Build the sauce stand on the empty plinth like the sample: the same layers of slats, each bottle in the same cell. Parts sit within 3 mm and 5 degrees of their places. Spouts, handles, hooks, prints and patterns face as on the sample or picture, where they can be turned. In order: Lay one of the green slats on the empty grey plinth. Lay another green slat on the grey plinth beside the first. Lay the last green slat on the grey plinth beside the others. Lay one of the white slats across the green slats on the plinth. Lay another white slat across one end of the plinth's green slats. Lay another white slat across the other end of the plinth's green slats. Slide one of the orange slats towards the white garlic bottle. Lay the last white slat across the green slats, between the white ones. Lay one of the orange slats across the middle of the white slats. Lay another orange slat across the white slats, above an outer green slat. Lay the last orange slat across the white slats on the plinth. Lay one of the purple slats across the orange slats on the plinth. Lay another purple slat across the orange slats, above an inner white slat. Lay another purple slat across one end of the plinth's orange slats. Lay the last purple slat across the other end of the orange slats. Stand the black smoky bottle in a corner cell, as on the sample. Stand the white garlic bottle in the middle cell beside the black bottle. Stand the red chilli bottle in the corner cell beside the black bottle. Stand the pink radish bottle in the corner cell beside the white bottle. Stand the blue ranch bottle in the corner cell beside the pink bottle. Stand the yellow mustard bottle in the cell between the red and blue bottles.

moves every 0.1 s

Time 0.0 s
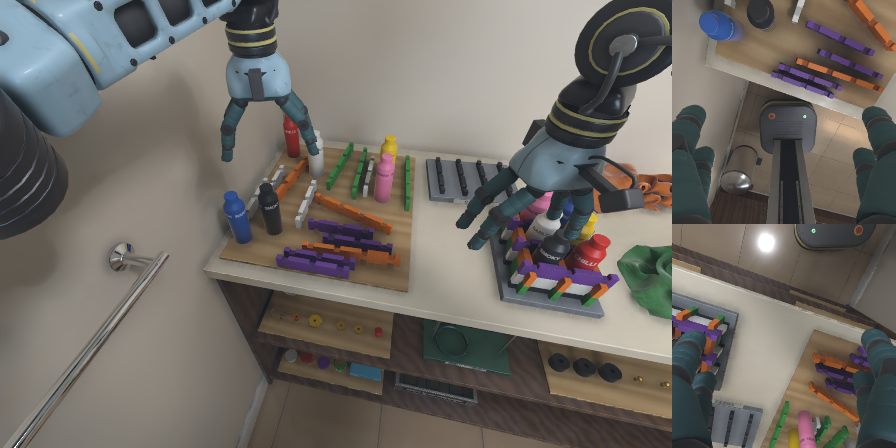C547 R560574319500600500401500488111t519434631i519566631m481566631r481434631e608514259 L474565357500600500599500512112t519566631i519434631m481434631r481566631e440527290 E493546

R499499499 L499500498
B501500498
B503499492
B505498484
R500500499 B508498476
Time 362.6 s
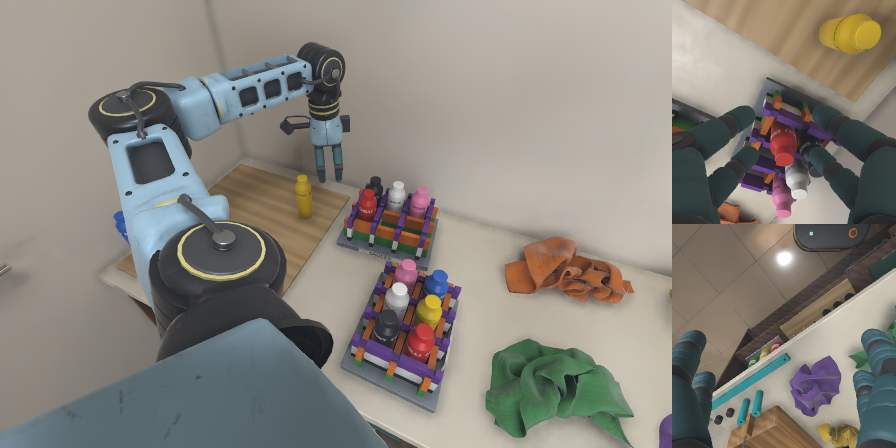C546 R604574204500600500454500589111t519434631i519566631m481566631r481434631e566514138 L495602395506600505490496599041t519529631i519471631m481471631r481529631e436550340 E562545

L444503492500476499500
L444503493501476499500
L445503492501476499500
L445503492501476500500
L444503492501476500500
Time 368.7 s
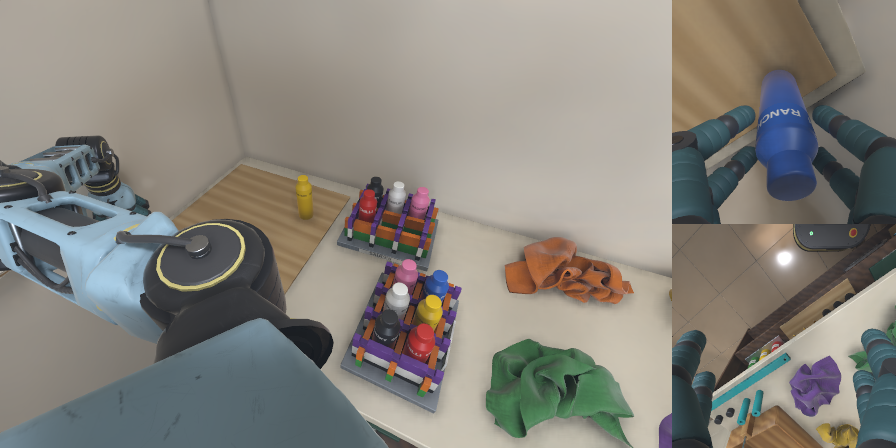C546 R605574204500600500454500589111t519434631i519566631m481566631r481434631e567514138 L373634383485598511412492452041t519529631i519471631m481471631r481529631e413559310 E562545

hold
Lt500495500i500504500m500505500r500495500
Lt500496500i500504500m500505500r500495500
Lt500496500i500504500m500504500r500495500
Lt499500500i500504500m500500501r500499500
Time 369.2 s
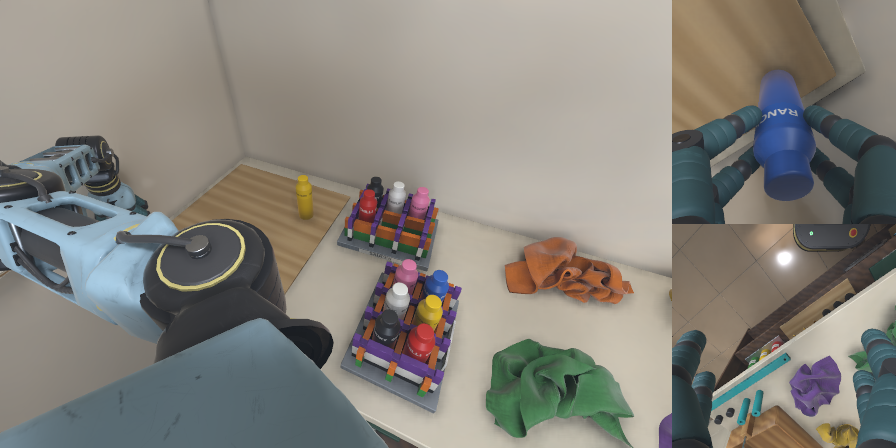C546 R605574204500600500454500589111t519434631i519566631m481566631r481434631e567514138 L373634383485598511412492452029t519522631i519476631m481477631r481523631e413559311 E562545

Lt500499500i500501500m500502500r500498500
Lt500494498i500509498m500511497r500490497
Lt500487496i500517495m500520493r500481494
Lt500484494i500522491m500524490r500476490
Lt500486495m500522491r500478491
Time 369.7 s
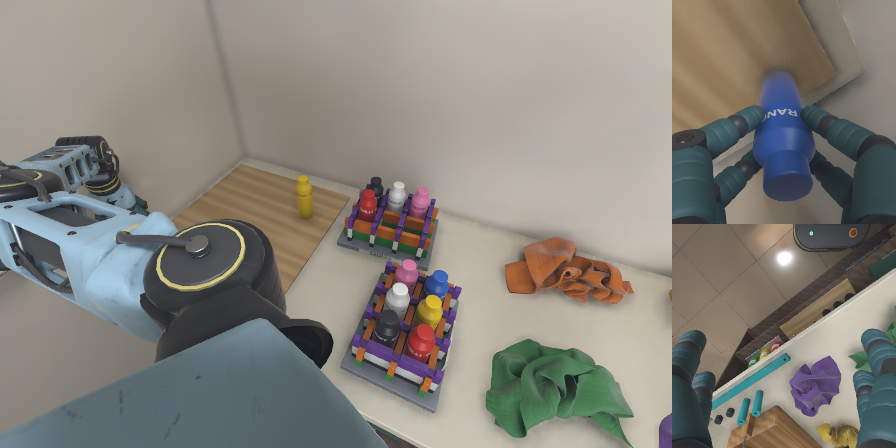C546 R605574204500600500454500589111t519434631i519566631m481566631r481434631e567514138 L373634383485598511412492452024t519519630i519479631m481480631r481520631e413559310 E562545

hold
L501496499
L502490499
L509483499500502500500
L519478499500504500500
L530476499500506500500
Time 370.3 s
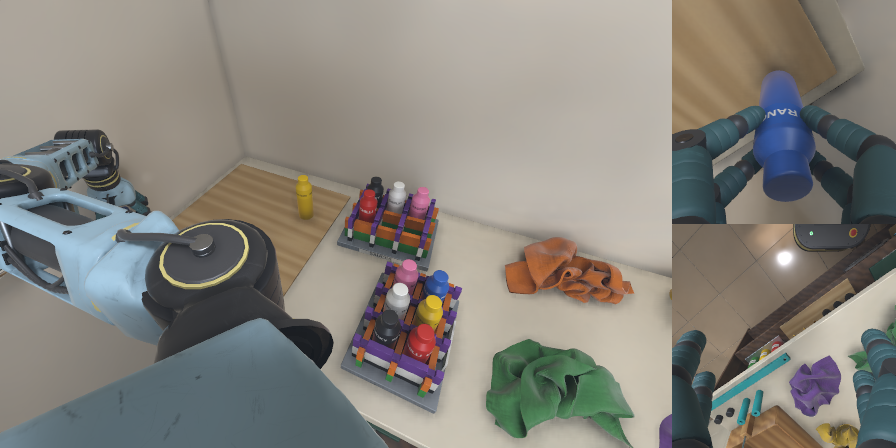C546 R605574204500600500454500589111t519434631i519566631m481566631r481434631e567514138 L376630383485598511412492454024t519519630i519479630m481480631r481520631e412555308 E562545

L536478500500507500500e496483485
L540480500500508500500e497485485
L542482500500509500500e498486488
L546482500500510500500e498487490
L550481500500511499500
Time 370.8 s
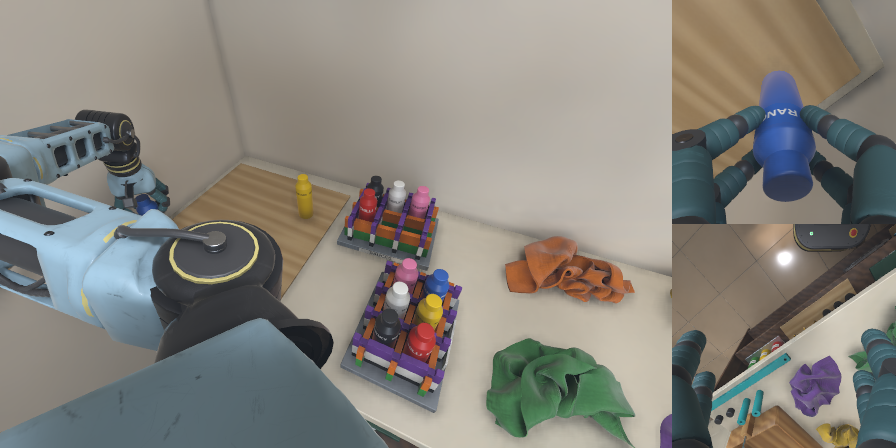C546 R605574204500600500454500589111t519434631i519566631m481566631r481434631e567514138 L392621383486598513407491465024t519519630i519479630m481480631r481520631e411548303 E562545

L555481501500511499500
L560481500500512499500
L564480501500513499500
L567479501500514499500e503491504
L568480501500514499500e504494509
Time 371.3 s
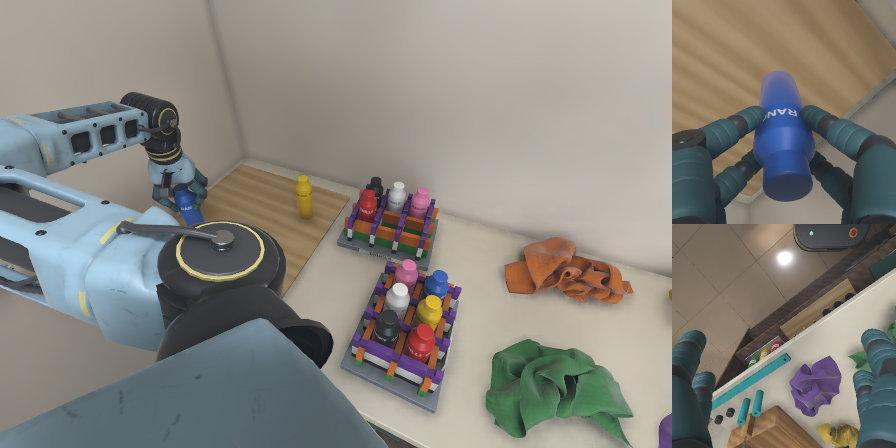C546 R605575204500600500454500589111t519434631i519566631m481566631r481434631e567514138 L417614384488598516402491482024t519519630i519479630m481480631r481520631e411542302 E562545

L568480501499514500500e505495513
L568480501499514500500
L568481501500514499500
L569482501500514499500
L569482501500515499500e511501527
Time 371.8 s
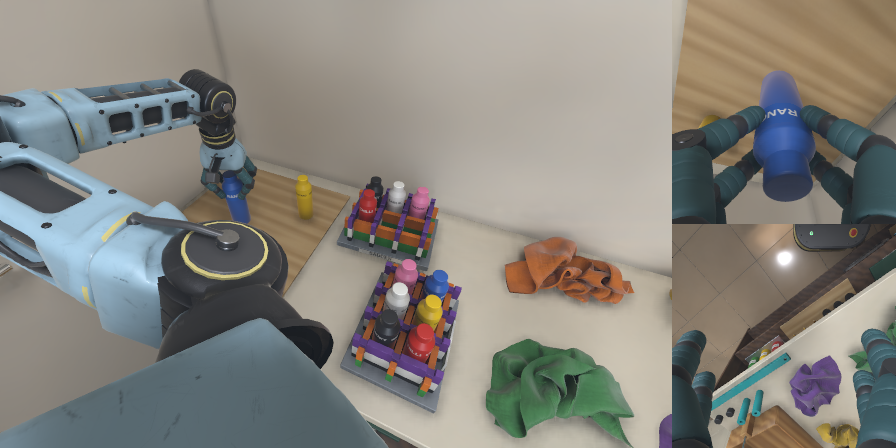C546 R605574204500600500454500589111t519434631i519566631m481566631r481434631e566514138 L446606384491598517400491502024t519519630i519479630m481480631r481520631e414539309 E562545

L569482501500515499500e513503530
L568483500500514499500e516505533
L568484500500514499500e520506536
L568484501500514499500e523508538
L568485501500514499500e528509540
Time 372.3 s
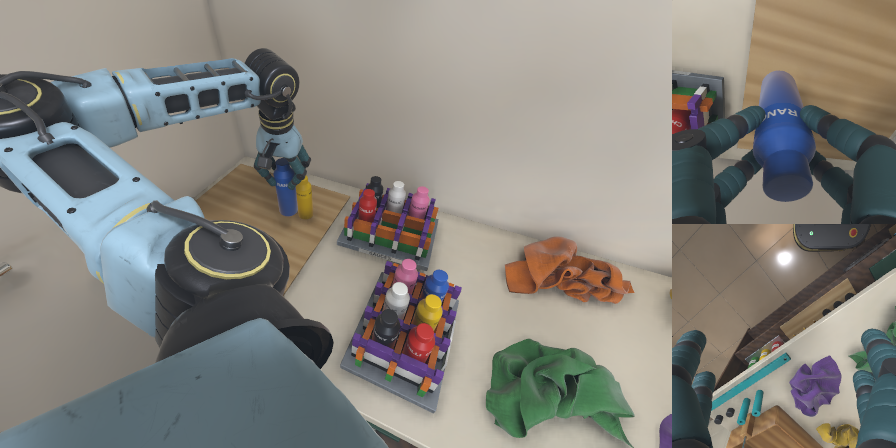C546 R605574204500600500454500589111t519434631i519566631m481566631r481434631e566514138 L475599385495598518403491523024t519519630i519479630m481480631r481520630e422541323 E562545

L566486501500514500500e530511539
L564488500501513499500e532515537
L560489500501513499500
L557490500500512499500
L554491500500511500500
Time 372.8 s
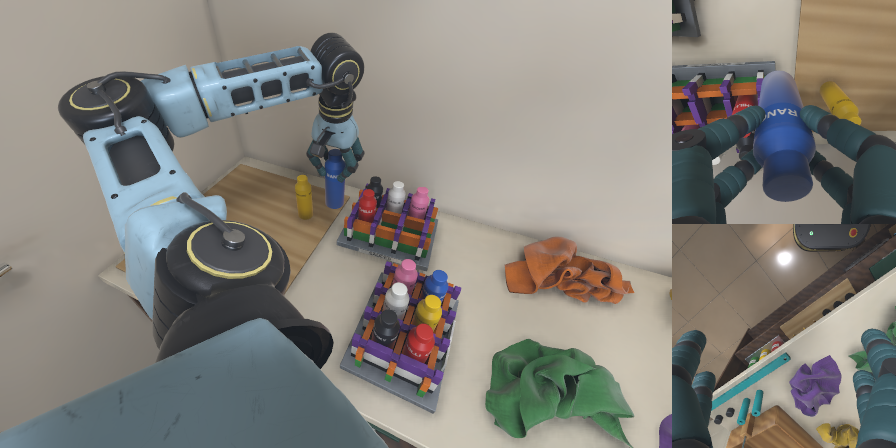C546 R604574204500600500454500589111t519434631i519566631m481566631r481434631e566514138 L502594386499598518409491541024t519519630i519479630m481480631r481520631e436547339 E562545

L552493499500511500500
L550495499501510499500
L548497500501510499500
L548498500501510499500
L549500500500511499500
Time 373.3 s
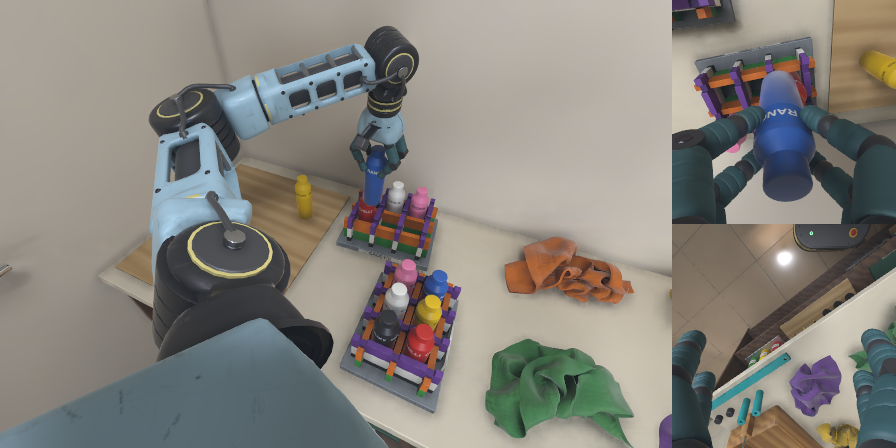C546 R604574204500600500454500589111t519434631i519566631m481566631r481434631e566514138 L524593386502598518417491555024t519519630i519479630m481480631r481520631e453555349 E562545

L551503500500511499500
L551509499501511500500
L550516499501510500500
L542524499501509500500t499488496i501521492m501522491r501479492
L530532499501506499500
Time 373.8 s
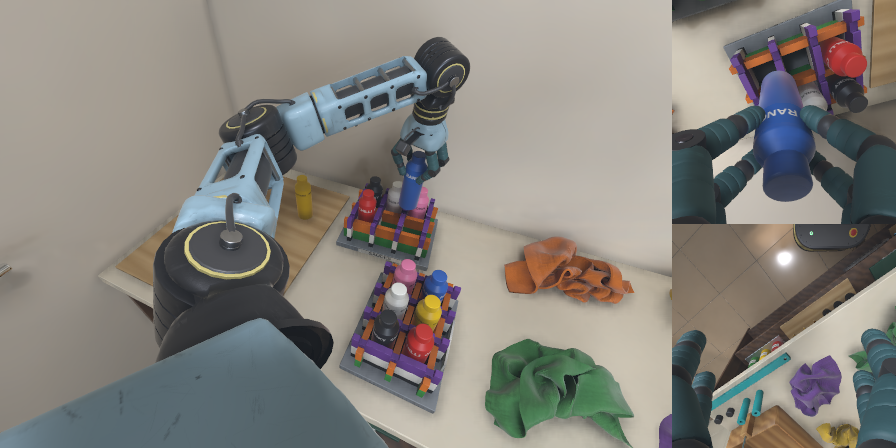C546 R604574204500600500454500589111t519434631i519566631m481566631r481434631e565514137 L545598386504598517426492567024t519519630i519479630m481480631r481520631e472562352 E562545

L517532499501504499500
L507526499
L501517499
hold
hold
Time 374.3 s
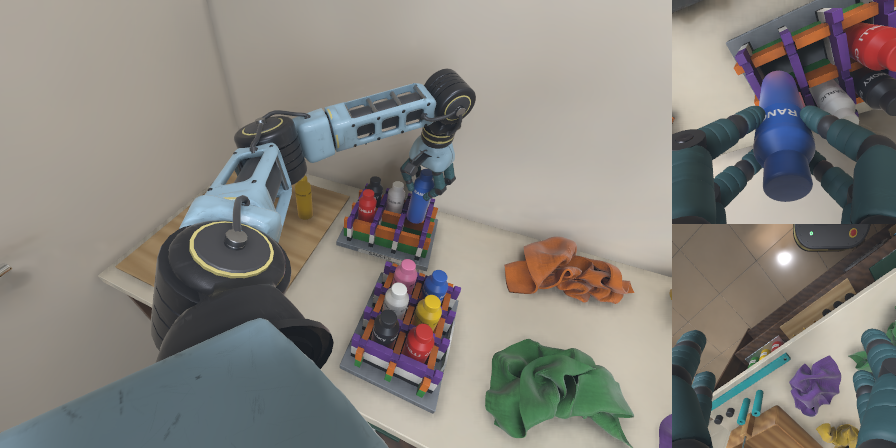C546 R604574204500600500454500589111t519434631i519566631m481566631r481434631e566514137 L550608386506598518428492569024t519519630i519479630m481480631r481520631e475565352 E562545

hold
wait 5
L498498499
hold
hold
hold
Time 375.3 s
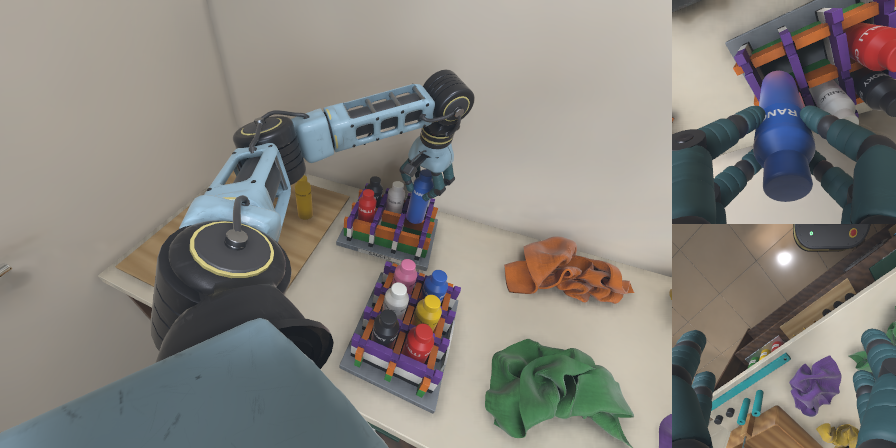C546 R604574204500600500454500589111t519434631i519566631m481566631r481434631e566514137 L550608386506598518428492569024t519519630i519479630m481480631r481520631e475565352 E562545

L498502498499500500500
L497507498499501499500
L497512498499501499500
L498516499
L499522499
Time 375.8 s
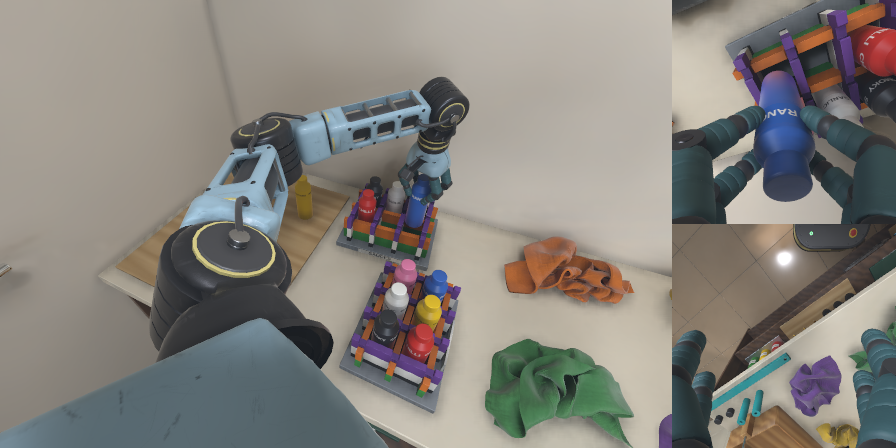C546 R604574204500600500454500589111t519434631i519566631m481566631r481434631e566514137 L549612386507598517429493570024t519519630i519479630m481480631r481520631e473566352 E562545

L499529499
L499534499
L499536498
L499533498
L499526499
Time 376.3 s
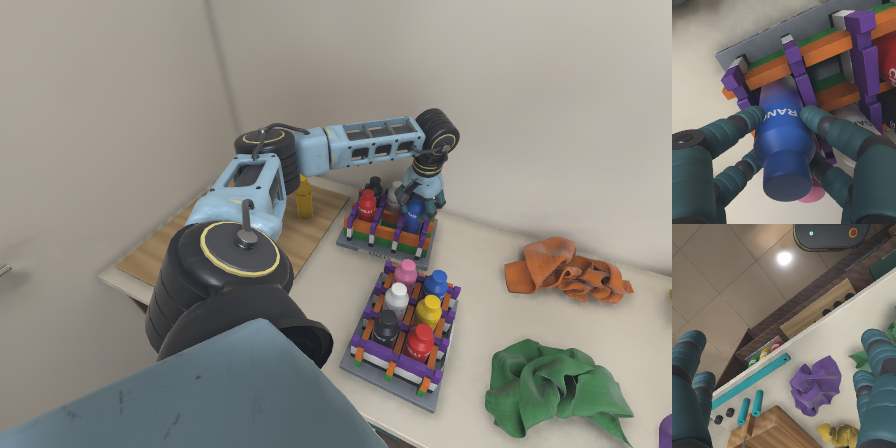C546 R604574204500600500454500589111t519434631i519566631m481566631r481434631e566514137 L549627386506598516429493570024t519519630i519479630m481480631r481520631e473570351 E562545

L499518499
L499511498
L499506498
hold
hold
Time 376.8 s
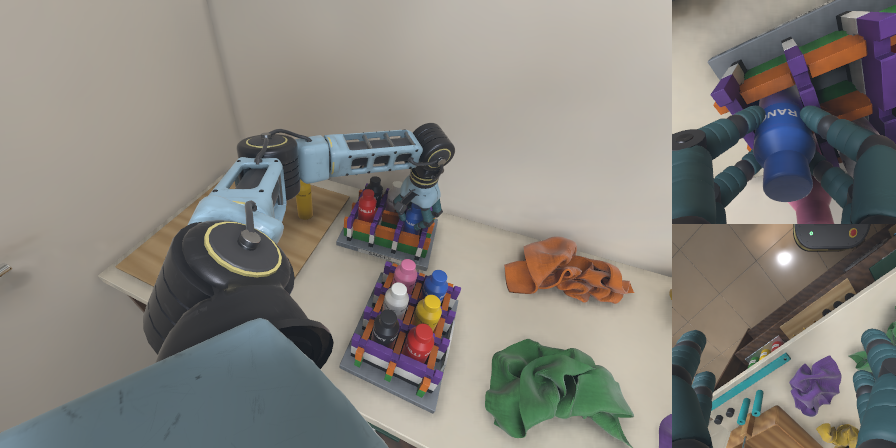C546 R604574204500600500454500589111t519434631i519566631m481566631r481434631e566514137 L549632386507598517429493570024t519519630i519479630m481480631r481520631e474571351 E562545

hold
Lt499489496i501521491m501522490r501479492
hold
Lt500494498i500511496m500511496r500489496
Lt500499500i500499500m500499500r500499500
Lt500502500i500498500m500498500r500502500
Lt500504500i500496500m500496500r500504500
